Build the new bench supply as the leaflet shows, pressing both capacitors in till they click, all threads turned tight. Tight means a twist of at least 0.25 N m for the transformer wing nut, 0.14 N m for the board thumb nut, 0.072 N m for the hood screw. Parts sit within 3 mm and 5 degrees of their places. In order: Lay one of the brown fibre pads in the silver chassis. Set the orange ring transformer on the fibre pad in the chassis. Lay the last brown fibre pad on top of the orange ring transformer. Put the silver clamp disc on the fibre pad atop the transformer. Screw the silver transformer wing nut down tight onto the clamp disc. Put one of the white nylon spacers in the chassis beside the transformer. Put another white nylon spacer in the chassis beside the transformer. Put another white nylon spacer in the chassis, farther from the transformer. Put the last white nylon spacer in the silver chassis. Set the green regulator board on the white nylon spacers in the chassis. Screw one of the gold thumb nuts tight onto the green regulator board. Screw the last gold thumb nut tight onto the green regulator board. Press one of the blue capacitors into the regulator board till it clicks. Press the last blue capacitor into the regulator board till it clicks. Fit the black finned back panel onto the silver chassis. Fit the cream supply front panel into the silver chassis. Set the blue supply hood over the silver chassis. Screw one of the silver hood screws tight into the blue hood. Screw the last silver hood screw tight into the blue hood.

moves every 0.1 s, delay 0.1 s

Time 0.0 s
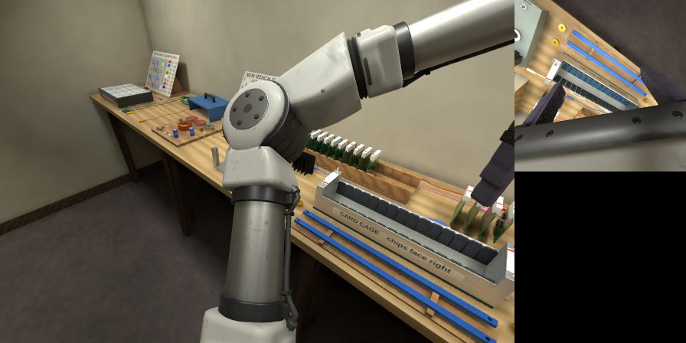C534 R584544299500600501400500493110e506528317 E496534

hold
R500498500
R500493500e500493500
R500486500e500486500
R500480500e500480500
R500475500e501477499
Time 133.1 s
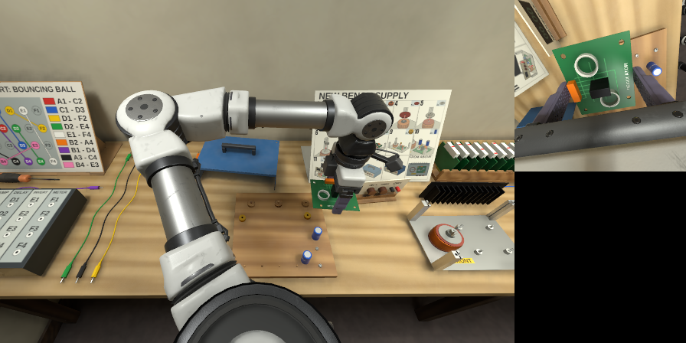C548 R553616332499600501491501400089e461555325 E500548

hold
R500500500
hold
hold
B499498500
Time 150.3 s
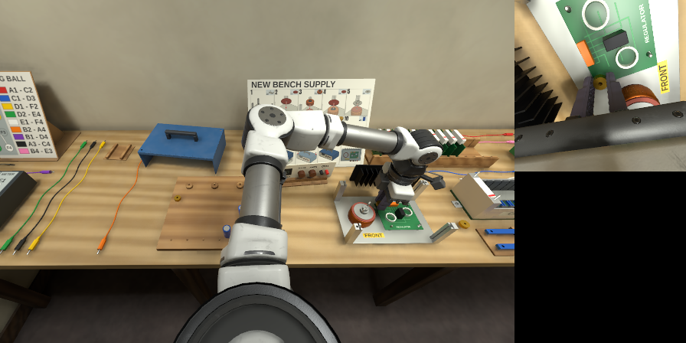C548 R597644345500600501474501403019e508569337 E500548

R499500501500559500500
R499500501500559500500
R500500501500559500500
R500500501500560500500
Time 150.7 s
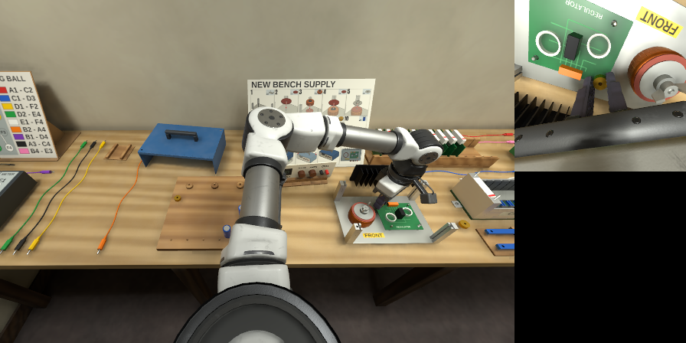C548 R597644345500600500411500454019e508570337 E500548

R500500501501560500500
R500500501501560500500
R500500501500559500500
R500500501500556500510
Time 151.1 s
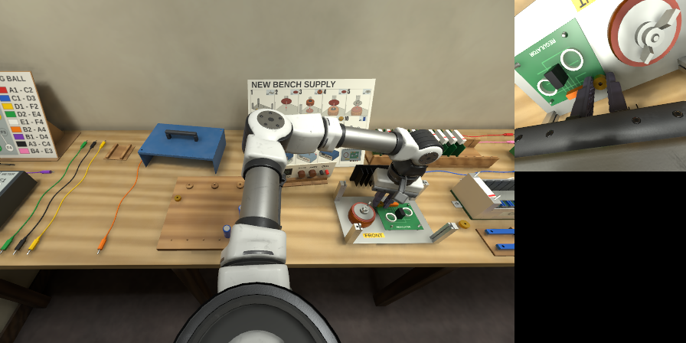C548 R597644345500600501406499534019e507571337 E500548

R500500501500537500507
hold
hold
hold
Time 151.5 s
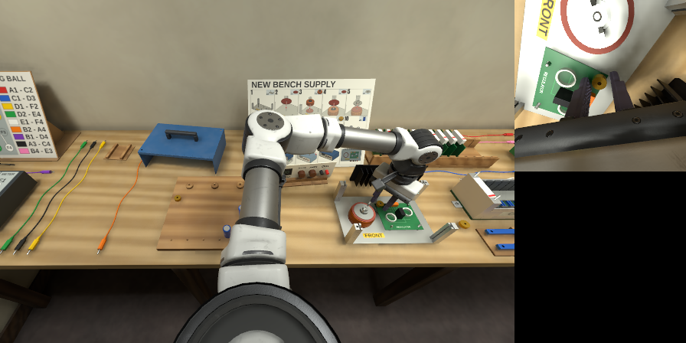C548 R597644345499600500436499577029e507572337 E500548

hold
hold
hold
R500500500500478500500
R500500500500455500500
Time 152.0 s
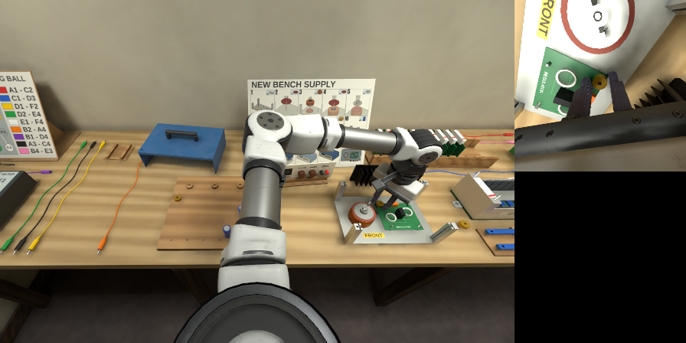C548 R597644345499600500435499576026e507572337 E500548

R500500500500443500500
R500499500500442500500
R500499500500441500500
R500500500500441500500
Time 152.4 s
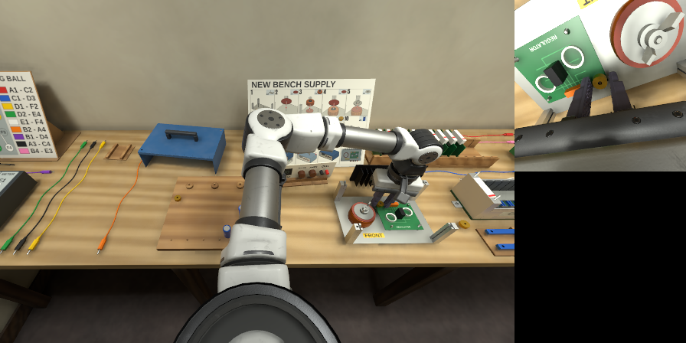C548 R597644345500600501400500508026e508571337 E500548

R500501500500442500500e500500500
R500500500500442500500
R500500500500441500500
R500500500500441500500
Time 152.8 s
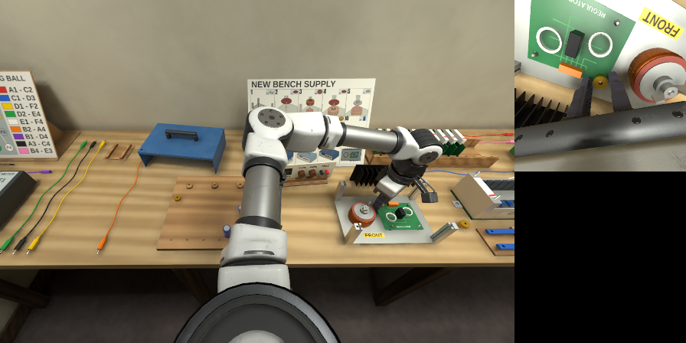C548 R597644345500600501425500433026e508570337 E500548

R501500500500441500500
R501500500500442500500
R500500500500442500500
R499500500500442500500
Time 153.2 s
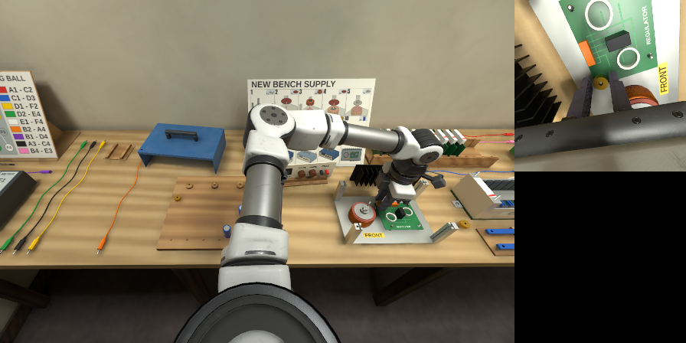C548 R597644345499600501497501400026e508568337 E500548

R500500500500441500500
R500500500500441500500
R500500500500441500500e501499500
R500500500500442500500
